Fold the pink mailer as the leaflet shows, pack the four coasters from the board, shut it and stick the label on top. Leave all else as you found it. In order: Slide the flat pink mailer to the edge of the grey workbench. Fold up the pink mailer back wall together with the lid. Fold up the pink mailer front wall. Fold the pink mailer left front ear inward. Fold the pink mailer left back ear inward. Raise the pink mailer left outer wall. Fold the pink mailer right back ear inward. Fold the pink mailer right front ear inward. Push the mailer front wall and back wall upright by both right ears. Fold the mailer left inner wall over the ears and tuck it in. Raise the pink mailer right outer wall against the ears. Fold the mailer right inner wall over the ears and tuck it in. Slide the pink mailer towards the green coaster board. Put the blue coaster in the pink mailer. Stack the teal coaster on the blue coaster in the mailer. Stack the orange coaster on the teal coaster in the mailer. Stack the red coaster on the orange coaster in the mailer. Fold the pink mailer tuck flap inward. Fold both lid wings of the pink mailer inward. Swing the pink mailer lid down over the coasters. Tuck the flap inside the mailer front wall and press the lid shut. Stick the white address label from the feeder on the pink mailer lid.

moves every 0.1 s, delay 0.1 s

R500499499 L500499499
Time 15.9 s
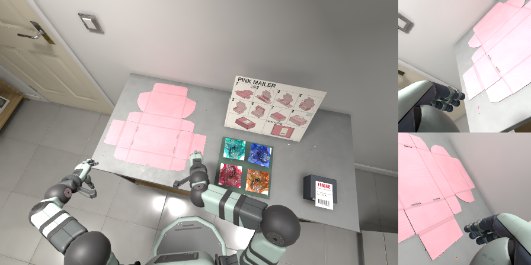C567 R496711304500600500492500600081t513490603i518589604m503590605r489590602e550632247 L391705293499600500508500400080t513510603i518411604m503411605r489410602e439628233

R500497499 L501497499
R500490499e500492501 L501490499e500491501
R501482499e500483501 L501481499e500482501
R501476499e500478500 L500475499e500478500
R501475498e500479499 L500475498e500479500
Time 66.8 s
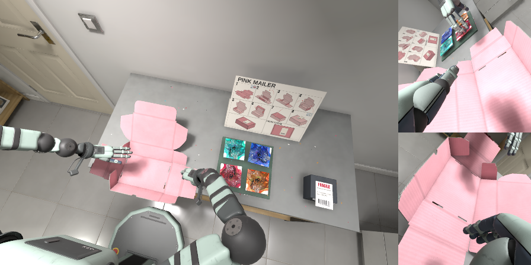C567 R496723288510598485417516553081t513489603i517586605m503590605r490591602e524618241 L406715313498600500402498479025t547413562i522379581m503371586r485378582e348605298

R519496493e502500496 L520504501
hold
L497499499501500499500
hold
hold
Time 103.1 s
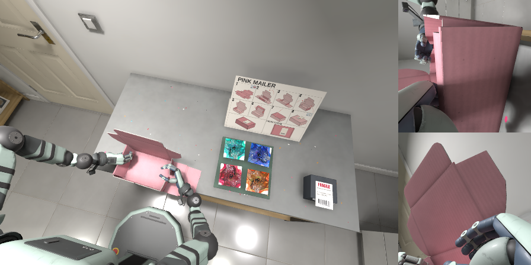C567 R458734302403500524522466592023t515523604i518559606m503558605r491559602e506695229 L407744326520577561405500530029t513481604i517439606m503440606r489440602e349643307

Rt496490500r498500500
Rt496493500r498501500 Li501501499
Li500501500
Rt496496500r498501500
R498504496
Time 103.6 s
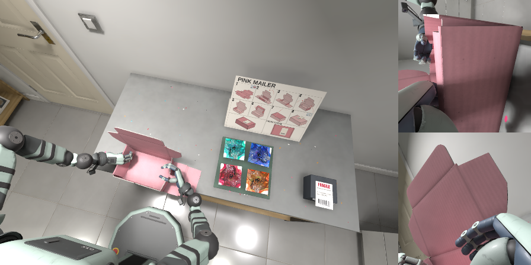C567 R458733302403501524522466591029t513517605i518559606m503558605r489559603e506695229 L407744326520577561405500530030t513481604i518438605m503440606r489440602e349643307

R496507494498500501500t496497499 L500500498
R495509493t496497499 L500501498
hold
Rr499500499
R497507495498500502500t493492500
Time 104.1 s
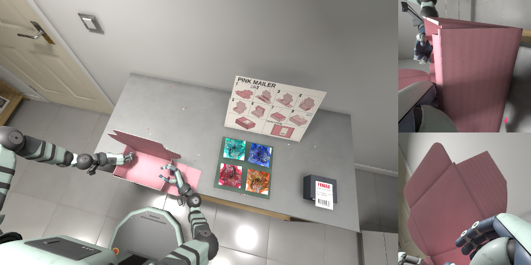C567 R457734301403501524522466591024t515522604i518559606m503558605r489559602e506695229 L407744326520577561405500530030t513481604i518438605m503440606r489440602e350644307

hold
R497507495t492491501r499500500
hold
Rt492490500
Rt492490500
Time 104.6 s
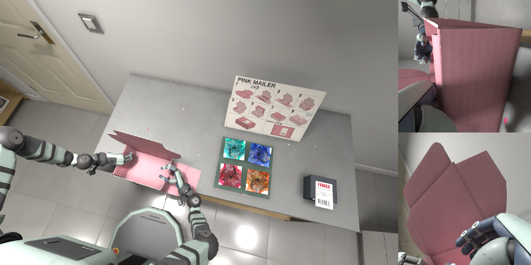C567 R457734301403500524522466591024t514522605i518559606m503558605r490559602e506695229 L407745326520577561405501530030t513481604i518438605m503440606r489440602e350644307

hold
Rr498500501
Rt492490499
Rt492490499
hold
Rt492489499
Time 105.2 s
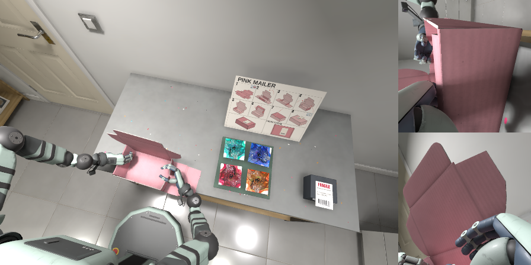C567 R457734301403501524522466591025t513521604i518559606m503558605r490559603e506695229 L407745326520577561405500530030t513481604i518438605m503440606r489440602e350644307

hold
hold
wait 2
Rt492494500r499499499
hold
Rr499498499
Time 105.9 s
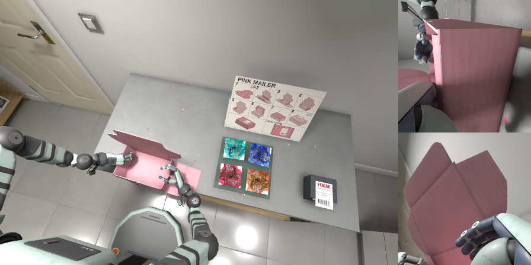C567 R457734301403500524522467592028t513518605i518559606m503558605r490560602e506695229 L407745326520577561405501530030t513481604i518438605m503440606r489440602e350644307

Rt493495500
Rt493496499
hold
Rr498498501
Rt492496500
hold
Rt492495500i500501500m500502500r498499500 Li500501500m500502499
Rt493495499r498500500 L500501500t500496500i500501500m500505500r500504500
Ri500501500 L501501501500499500500i501500500m500505500
